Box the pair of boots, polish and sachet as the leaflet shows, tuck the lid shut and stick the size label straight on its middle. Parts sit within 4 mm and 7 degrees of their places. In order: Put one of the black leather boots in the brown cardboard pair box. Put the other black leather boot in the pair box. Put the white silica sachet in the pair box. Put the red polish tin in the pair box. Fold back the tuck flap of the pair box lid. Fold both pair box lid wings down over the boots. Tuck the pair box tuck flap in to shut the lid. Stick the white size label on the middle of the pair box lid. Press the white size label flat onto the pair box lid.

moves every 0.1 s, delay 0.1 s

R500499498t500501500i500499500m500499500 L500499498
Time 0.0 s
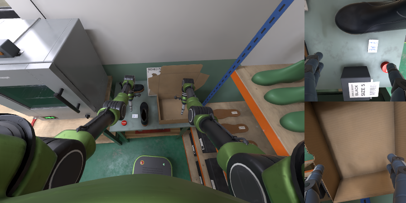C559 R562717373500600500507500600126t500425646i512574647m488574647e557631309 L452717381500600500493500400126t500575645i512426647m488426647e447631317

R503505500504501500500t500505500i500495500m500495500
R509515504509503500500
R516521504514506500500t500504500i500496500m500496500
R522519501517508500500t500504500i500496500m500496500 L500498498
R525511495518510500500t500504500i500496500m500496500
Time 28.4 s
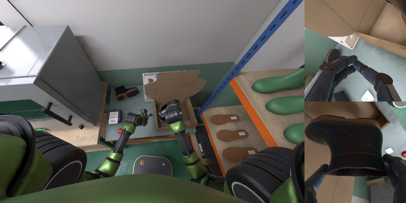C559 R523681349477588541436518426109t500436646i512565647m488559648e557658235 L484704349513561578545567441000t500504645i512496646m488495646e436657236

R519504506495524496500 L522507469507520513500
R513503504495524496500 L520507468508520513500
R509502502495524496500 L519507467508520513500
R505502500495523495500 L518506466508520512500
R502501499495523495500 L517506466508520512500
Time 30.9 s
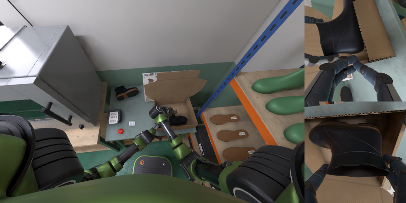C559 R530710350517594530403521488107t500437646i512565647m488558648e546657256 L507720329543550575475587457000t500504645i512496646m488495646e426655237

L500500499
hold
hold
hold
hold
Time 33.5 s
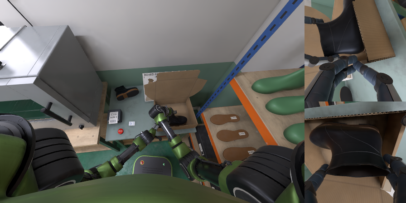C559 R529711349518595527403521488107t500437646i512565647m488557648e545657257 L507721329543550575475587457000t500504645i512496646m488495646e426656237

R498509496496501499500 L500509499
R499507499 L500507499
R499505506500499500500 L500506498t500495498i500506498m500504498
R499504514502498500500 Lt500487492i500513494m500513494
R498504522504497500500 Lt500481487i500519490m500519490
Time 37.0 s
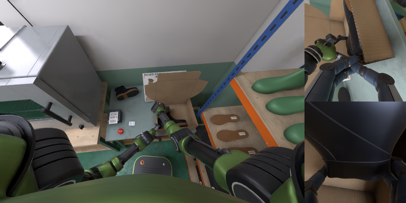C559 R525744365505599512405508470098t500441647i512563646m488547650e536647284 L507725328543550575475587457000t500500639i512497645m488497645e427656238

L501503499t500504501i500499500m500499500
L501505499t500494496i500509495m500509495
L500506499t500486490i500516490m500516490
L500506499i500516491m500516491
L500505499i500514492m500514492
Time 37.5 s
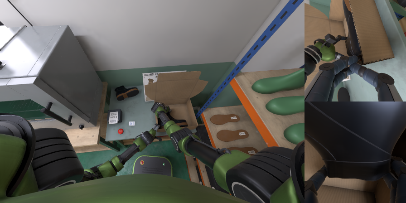C559 R525744366505599512405508470098t500441647i512563646m488547650e536647284 L508725328543550575475587457000t500497637i512498644m488497644e427656238

R500498499500500499500 L500499499t500491495i500511494m500512494
Lt500494498i500509496m500510496
Ri500468503 Lt500496501i500506498m500507498
Li500507498m500507498
Li500509497m500509497
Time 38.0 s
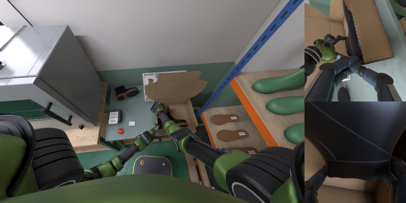C559 R525744365506599511405509469097t500441647i512563646m488548650e535647285 L507725328543550575475587457000t500497638i512497645m488496645e427656238

Lt500494498i500510495m500510495
Ri500467503m500498500 L501501499t500495498i500510495m500510495
L501502499t500501501i500504498m500504498
L501504499t500507504i500499501m500499501
L500506499t500501501i500505498m500505498
Lt500492495i500514493m500514493
L501506499t500491495i500516492m500516492
Lt500491495
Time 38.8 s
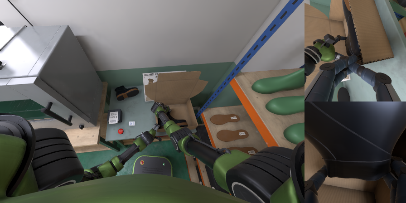C559 R525744366506599512405509470097t500441647i512563646m488547650e535647285 L507726329543549575476587457000t500495639i512496646m488495646e428656238

Lt500494498i500512494m500513494
Lt500498501i500509496m500510496
Lt500501503i500506497m500507497
Lt500505504i500504498m500504498
R500500500500502500500 Li500505498
R500500501500503499500i500466503m500499500 Lt500507504i500505498m500505498
R500501503500505498500 Lt500506504i500506498m500506498
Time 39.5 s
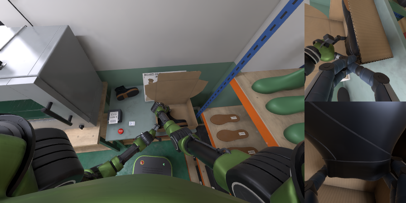C558 R525744366506599512405509470097t500441647i512563646m488547650e535647286 L507726328543549575476587457000t500493639i512494647m488493647e428656238

R500501504500505498500 Lt500506503i500507497
R500501503500505499500 Lt500505503m500507497
hold
L501504500t500503502i500509496m500509496
R500499500 Lt500502502
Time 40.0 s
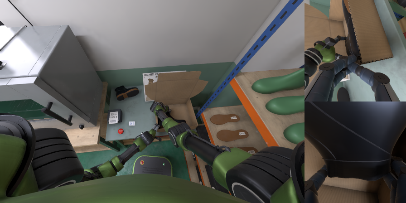C558 R526745367509599511404512474097t500441647i512563646m488547650e533644291 L508726329543549575476587457000t500494639i512494647m488493647e428656238

Lt500502501i500510496m500510496
Ri500465503 Lt500499500i500511495m500511495
Rt500496502i500505501m500511500 Lt500503503i500508497m500508497
Rt500503504i500504501m500515498 Lt500506504i500505498m500505498
Rt500508505i500504501m500518497
Rt500507504i500504500m500519495 Lt500508504i500505498m500505498
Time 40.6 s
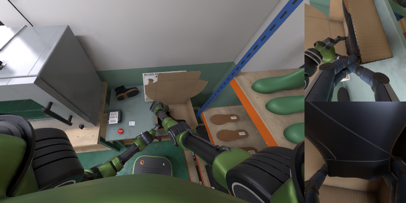C558 R525745367509599511404512475106t500438648i512568647m488554650e532643291 L507726329543549575476587457000t500493639i512494647m488493647e428656239

Rt500501502i500502500m500510498 Lt500507504i500506498
Rt500492499i500498500m500498501 Lt500506504m500506498
Rt500481493i500495500m500491502 Lt500505503i500507497m500507497
Rt500489495
R501501499t500493496i500497499m500493501
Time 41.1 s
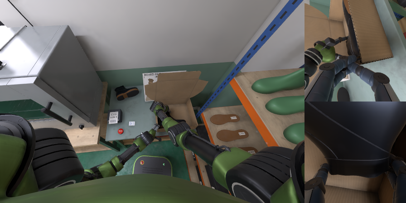C558 R525745367509599511404512475117t500432649i512569647m488562649e532643291 L507726329543549575476587457000t500494640i512494647m488493647e428656238

R501500499500500501500t500501500m500494501 Lt500503502i500508496m500508497
Lt500502502i500509496m500509497
R501499499i500502500 Lt500501501i500510496m500510496
Ri500503501m500499501 Lt500498500i500512495m500512495
Ri500502501m500501500 Lt500502502i500509497m500509497
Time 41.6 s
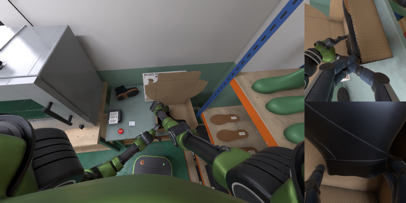C558 R525745367509599511404511475117t500427646i512566647m488555650e533644291 L507726329543549575476587457000t500493639i512495647m488493647e428656239

R501499500i500502501m500503500 Lt500506504i500505498m500505498
R501499504i500503500m500504499
R500499509 Lt500510505i500503499m500503499
R500499514i500498499m500500499 Lt500509504i500504498
R500499516i500500498m500499500 Lt500508504m500504498
R501492514i500502497 Lt500507504i500506498m500505498
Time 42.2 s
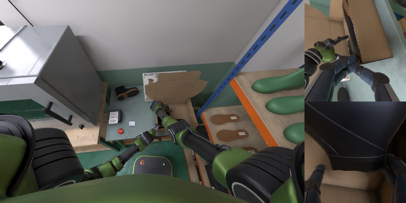C558 R525745370508599511404511475120t500427646i512569648m488559649e532641295 L507726329543549575476587457000t500494640i512494647m488493647e428656239

R501489509i500501497 Lt500505503i500507497m500507497
Ri500501498 Lt500504503i500508497m500508497
Ri500501500
R501498500i500500502 Lt500503502i500508496
Ri500495504 Lt500505503i500507497m500507497
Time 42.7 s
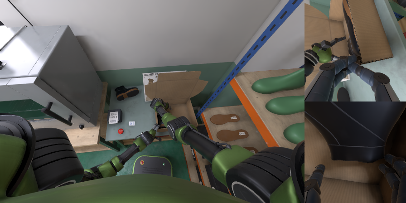C558 R525742373508599511404511475119t500427646i512568645m488558650e531639297 L507726329543549575476587457000t500494639i512495647m488493647e428656239

Ri500493504 Lt500499500i500511495m500511495
R501500499t500499499i500499501m500500499 L501500500500500500500t500498500
R501500499i500502499
Ri500504498 Lt500500501i500509496m500509496
Ri500505497 Lt500506503i500505498m500505498
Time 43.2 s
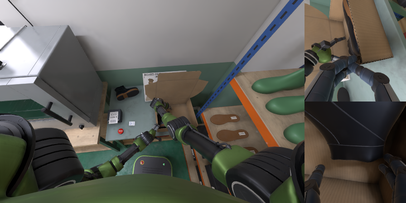C558 R525742373508599511404511475119t500426646i512567648m488557649e531639297 L507726329544549575476587457000t500494640i512495647m488494647e428656238

Ri500502499
R502491499t500499500m500501499 Lt500505503
R505476500t500498500i500499501 Lt500502502i500507497m500507497
R508462499 Lt500501501i500508496m500508496
R515455494500499503500m500501499 Lt500502501
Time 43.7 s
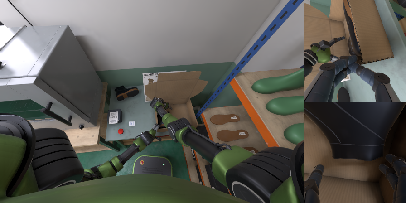C559 R526739373509599511404511475122t500425645i512570646m488558648e532641294 L508726328544549575476587457000t500495640i512496647m488494647e428656238

R522454487499498507500t500499499 Li500507497m500507497
R529461479498497513500 Lt500500501i500509496m500509496
R532470473497495518500 Lt500499500i500510496
R534478470497495521500 Lt500504502i500505498m500505498
R535483469497494522500 Lt500502501i500507496m500507497
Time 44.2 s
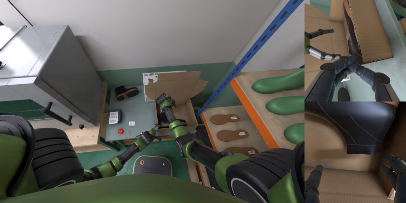C559 R534723368497599510404499472124t500423645i512569647m488559647e543652277 L507726329544549575476587457000t500495640i512496647m488495646e428656238

R535484468497494523500 Lt500499500i500510495m500510496
R534485468497494523500 Lt500496498i500512494m500512494
R534485468497494524500 Lt500495498i500513494m500512494
R534485469497494523500 Lt500488493i500517491m500517491
R534486469497494523500 Li500518490
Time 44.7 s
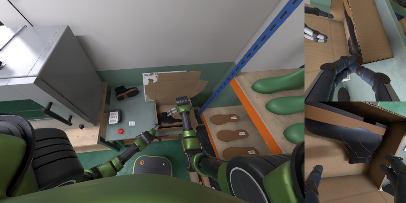C559 R546717356465593503412468465124t500423644i512569647m488559647e552657261 L507726329544549575476587457000t500495640i512497646m488495646e427656238

R534486469497494523500 Lt500487492m500518490
R534487469497494523500 Lt500491495i500514492m500515492
R534489469496494523500 Lt500495498i500511495m500511495
R532503473497495520500 Lt500499500i500508496m500508496
R529520479497496516500 Lt500502502i500505498m500505498
